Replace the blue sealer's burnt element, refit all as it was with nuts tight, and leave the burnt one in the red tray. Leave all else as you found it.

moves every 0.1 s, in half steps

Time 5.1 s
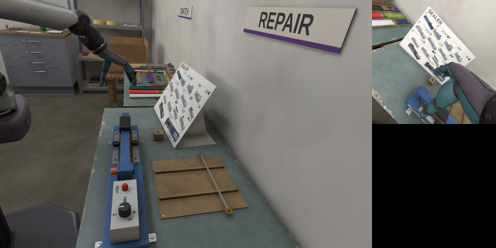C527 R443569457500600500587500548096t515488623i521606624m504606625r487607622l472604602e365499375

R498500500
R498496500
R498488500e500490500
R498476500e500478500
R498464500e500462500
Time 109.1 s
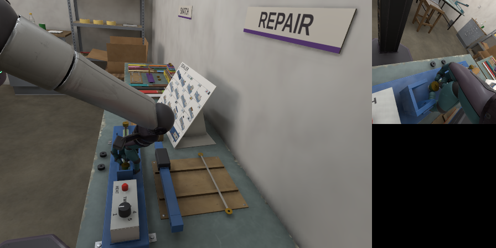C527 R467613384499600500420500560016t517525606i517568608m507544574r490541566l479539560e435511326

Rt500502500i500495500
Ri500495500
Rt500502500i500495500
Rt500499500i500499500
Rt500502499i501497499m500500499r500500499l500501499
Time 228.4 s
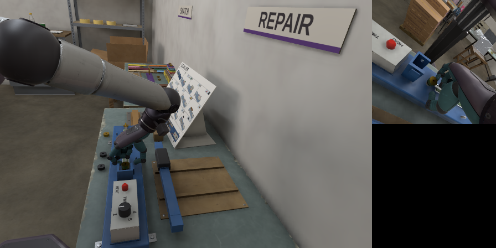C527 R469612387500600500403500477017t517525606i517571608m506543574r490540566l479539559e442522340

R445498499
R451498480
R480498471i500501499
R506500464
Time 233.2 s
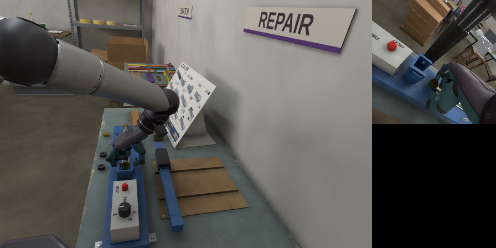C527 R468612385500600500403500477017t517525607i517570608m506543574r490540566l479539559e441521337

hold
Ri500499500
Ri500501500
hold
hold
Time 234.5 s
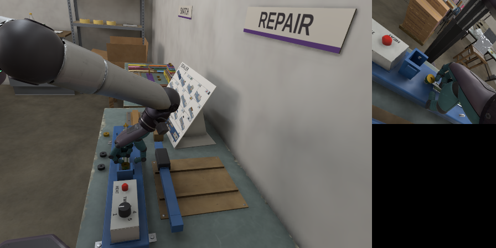C527 R467612389500600500403500477016t517525607i517568608m506543574r490540566l479539559e442522340

R451498480i500499500
R478498470i500501500
R504498464
R513500458
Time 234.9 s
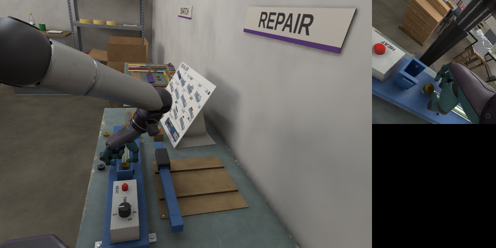C527 R463612385500600501403500476016t512525607i517569608m506543574r490540566l479539559e440521335

R506500450
R504500448t507500499
R522502465t509502498
R546500493t505503497
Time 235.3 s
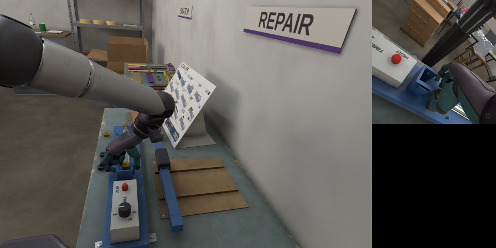C527 R466612378500600500403500477017t519524606i517569608m506543574r490540566l479539559e438520332

R544500517t501501499
R518500529t498500500
R492500535
R485498540
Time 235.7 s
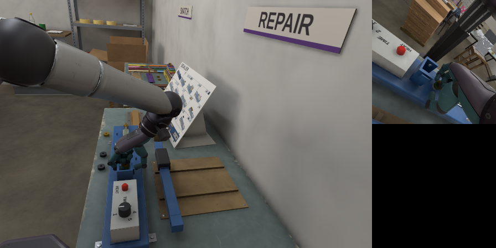C527 R470612382500600500403500477017t518525606i518571608m506543574r490540566l479539559e440521337

R492498549
R497498546
R474498526i500495499
R447498502i500495499e487500468
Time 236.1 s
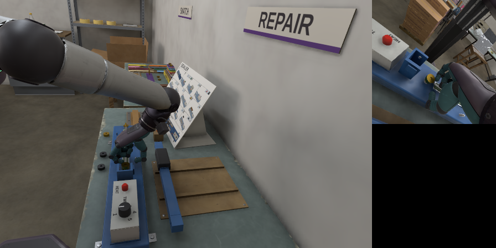C527 R468612389500600500403500477016t517525606i517569608m506543574r490540566l479539559e442522341

R451498480i500499500
R478498470
R504498464i500501500
R511500457
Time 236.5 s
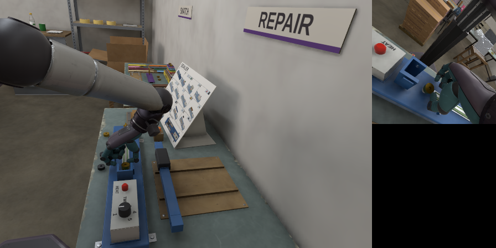C527 R464612385500600501403500477017t513524606i517569608m506543574r490540566l479539559e440521335

R506500450
R502502450t507501500
R521502469t507503499
R545500495t504504498
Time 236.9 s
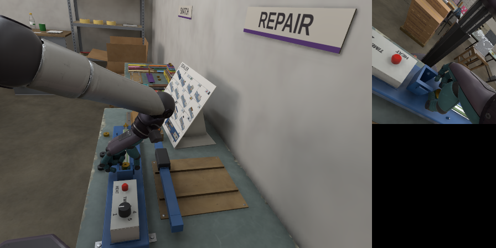C527 R466612378500600500403500477017t519525607i517569608m506543574r490540566l479539559e438521332

R544500517t500501499
R518500529t498500500
R492500535
R485498540
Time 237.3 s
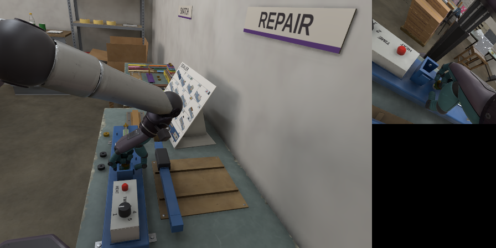C527 R470612381500600500403500477017t517525606i518571608m506543574r490540566l479539559e440522337

R490498551
R494500548
R474498526i500496499
R447498500i500496499
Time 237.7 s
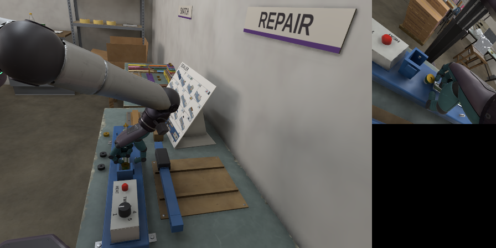C527 R467612389500600500403500477016t517525606i517569608m506543574r490540566l479539559e442522340

R451498480i500499500
R478498470
R506500464i500501500
R513500458
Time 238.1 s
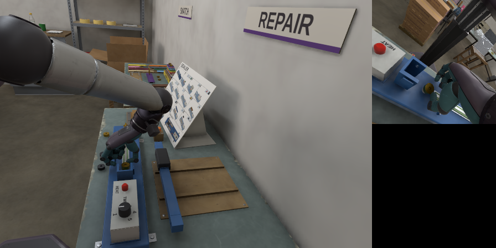C527 R464612385500600501403500476016t512525606i517569608m506543574r490540566l479539559e440521335

R506500450t504500500e486502473
R502502450t507500500
R521502469t508502498
R545500495t504503498
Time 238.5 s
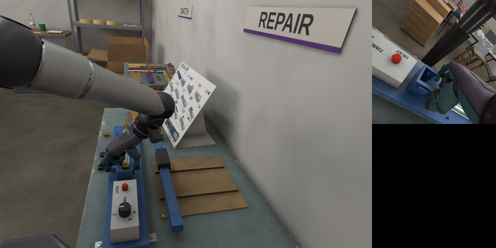C527 R465612378500600500403500477017t518524607i517569608m506543574r490540566l479539559e438521332

R544498517t501502499
R518500529t498500500
R492500535
R485498540
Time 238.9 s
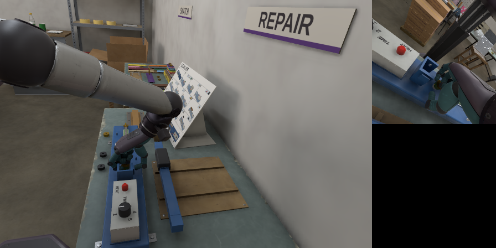C527 R470612381500600500403499477017t518525606i518570608m506543574r490540566l479539559e440522337

R492498549
R495500546i499496499
R474500526i500495499
R447500502i500495499
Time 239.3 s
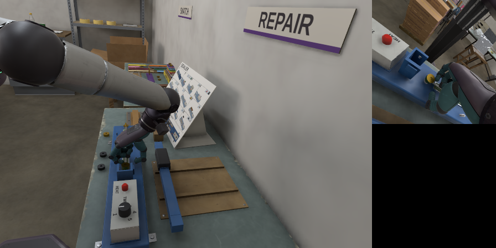C527 R467613389500600500403500477017t517524606i517569608m506543574r490540566l479539559e442522340

R451498480i500499500
R478496470i500501500
R504498464
R514500462
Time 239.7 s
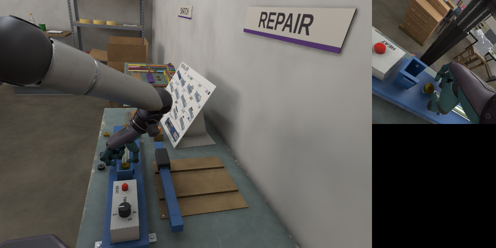C527 R464612385500600501403500476017t513524606i517569608m506543574r490540566l479539559e440521335

R517500472
R518500489500494500500t507501500
R510500504500458500500t506502499
R505500507500414500500e521486546
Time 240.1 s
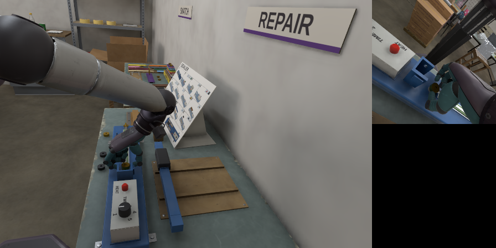C527 R466612383500600500406500466017t519525606i517569608m506543574r490540566l479539559e440520336

R499500504500380500500t500501500
R498500502500372500500t498500500
R498498500498406500500
R498498500
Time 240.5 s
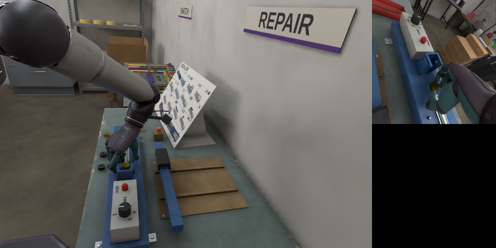C527 R466613383500600500446500416016t517525606i517569608m506543574r490540566l479539559e443515343

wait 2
R498498500500500500500
hold
Rt500505500i500495500
hold
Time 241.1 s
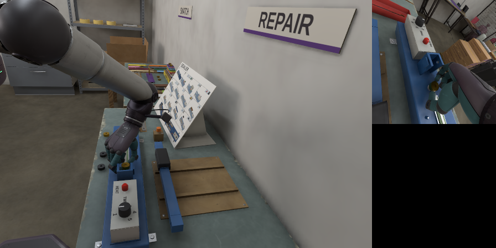C527 R466612383500600500449500414015t517526606i517568608m506543574r490540566l479539559e444514344

hold
Ri500495500
Rt500499499i500498499
Rt500502498i501495497m500500497r500501498l500500498
Rt501506497i502493496r500500497l501500497
Rm500500497
R500500500500520500500t501508498i501491497m500500497r500500497l501501497
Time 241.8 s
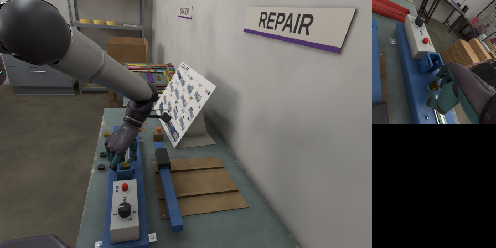C527 R466612383500600500448500414009t517529606i518564607m506543571r490540563l479539557e444514343

R500500500500556500500m500500497r500500497
R500500500500588500500m500500497l500500498e488536474
R500500500500608500500m500500497r500500497l500500498
R502500500500614500500m500500497l500500498
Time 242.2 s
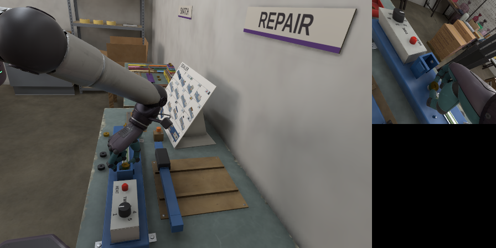C527 R466612383500600500419500441009t517530606i518564608m506543568r490540560l479540554e442519341

R502500500500616500500
R502500500500618500500i502491496m500500497r500501498l500501498
R500500500502618500500
R500500498502618500500
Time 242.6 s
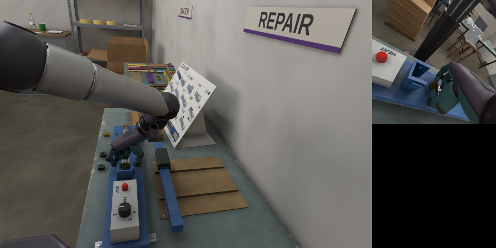C527 R467612384500600500400500495009t517530606i518564608m506543565r490541558l479541552e438523332

R500502498500616498500m500501499r499501499l500501499e443522416
R500500498500596500500
R498500500500562500500
Rm500501499r500501499
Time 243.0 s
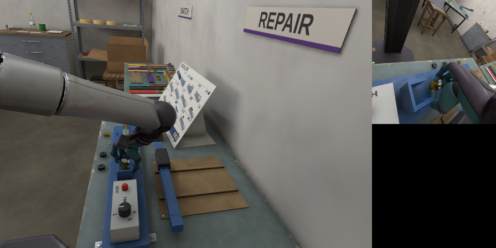C527 R467612383500600500418500557010t516530607i518564608m506544563r490542557l478542551e430526320

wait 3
R498500500t501504498i500495498
Rt500501500i500499500
Rt500498500i500502500
Rt500495500i500504500
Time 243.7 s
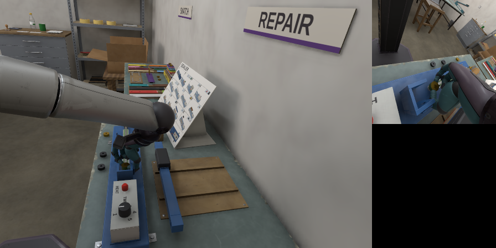C527 R467612383500600500420500560010t516529607i518564608m506545562r490542556l478542551e429526319

Rt500495501i500504500
Rt500497500i500503500
Ri499502500m500499505r500500503l500498504
Rt501500499m500498507r500499504l500499503
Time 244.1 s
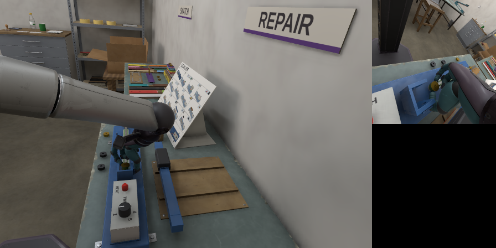C527 R467613383500600500420500560017t516524607i518569608m506545563r490542557l478541552e429526319

Rm500499508r500498507l501498506
Ri500500499m500500506l500500503
R498498500500478500500t501500500m500500505r500500504l500500503
R496498499500440498500r500500502l500500502
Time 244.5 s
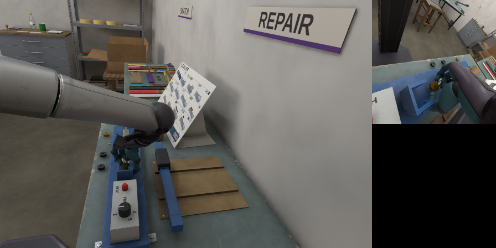C527 R467612383500600500419500558017t516524606i517569608m506544572r490540564l478540557e430526320

R496498501500402498500r500500502
R496498501500382498500
R496498501500376500500r500500501l501500501
R496498499498374500500r500500501
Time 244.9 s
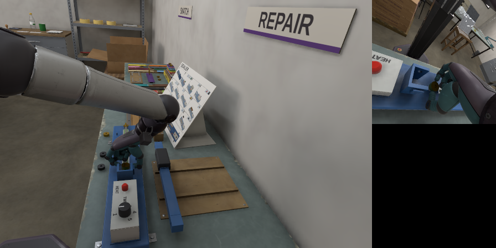C527 R467613384501600501400501502017t517524606i517569607m506543574r490540565l478540559e438523331

R496498499498396502500l500499501
R498498500498434502500l500499501
R498498500
hold
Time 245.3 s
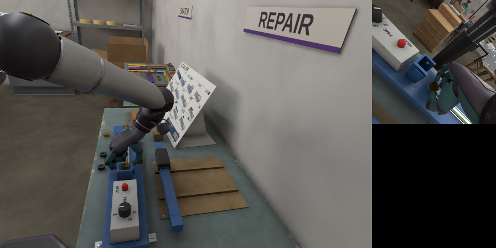C527 R467612383500600500410500457017t517524606i517569607m506543574r490540566l478539560e442520339

hold
hold
Rt500505500i500495500
hold
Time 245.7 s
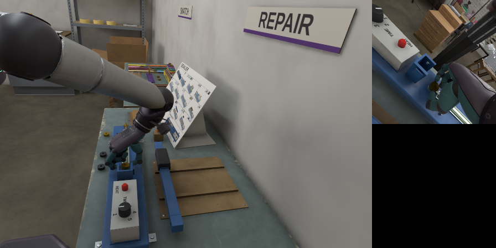C527 R467612383500600500410500456013t517527606i517567607m506543574r490540566l479539560e442520339

hold
Ri500495500
Rt500497500
Rt500499499i500499499
Rt501503498i501497498m500500498r500500498l500501498
Rt501507497i501494496m500500497r500500497l501500497
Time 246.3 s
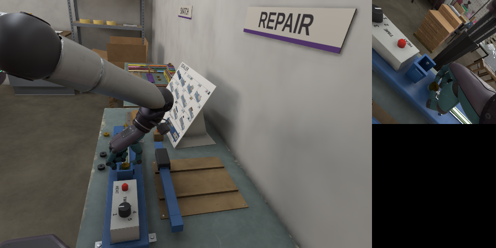C527 R467612383500600500410500456011t517528606i518563607m506543574r490540566l478539559e442520339

R500498500500522498500t500507498i501493497m500500497l501501497e494512487
R500498500500560498500t500507498i501491497m500500497r500500497l501501497
R500500500500598498500m500500497r500500497
R500500500502618500500t502507497m500500497l500500498
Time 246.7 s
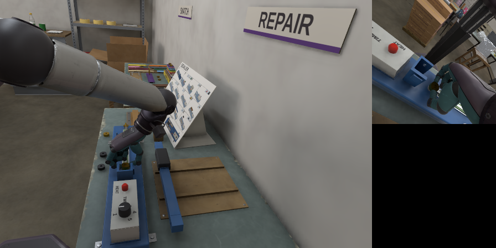C527 R467612383501600500402501481009t516529606i518564608m506543569r490540562l479540556e440522335

R500500500502626500500m500500497r500500497l500500498
R502500500502628500500
R500500500500606500500m500500497r500501497l500501498e445518424
R500500500500568500500
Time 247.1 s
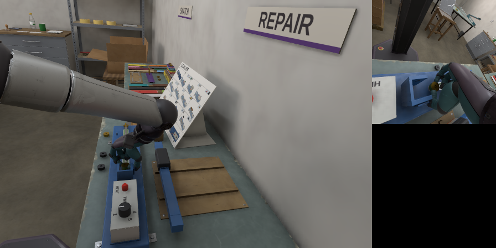C527 R467612383500600500413500550009t515529606i518564608m506543566r490540559l479540553e431525322

hold
Rm500501498r500501498l500501498
hold
hold
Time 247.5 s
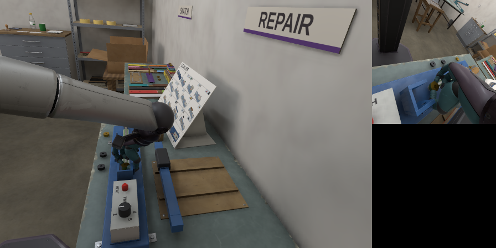C527 R467612383500600500420500561010t516529606i518564608m506544563r490542556l478542551e429526319

Rt502506498i501493497
Rt501502499i501497499
Rt500499500i500501500m500500501r500500501l500500501
Rt500496500i500503500
Rt500494501i499505500
Rt501493500i499507499m500499504r500498503l500500502
Rt501496500m500499507r500499506l501498505
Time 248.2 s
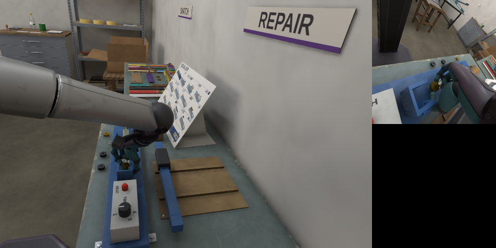C527 R467612383500600500420500561018t515524607i517569608m506544565r491541558l478542552e429526319

Rt501499500i500502500m500499507l500498503
R498494500t501501500m500500506r500499503l501497504
R498470500i500499500r500500502l501498503
R498440502500498500500r500500502
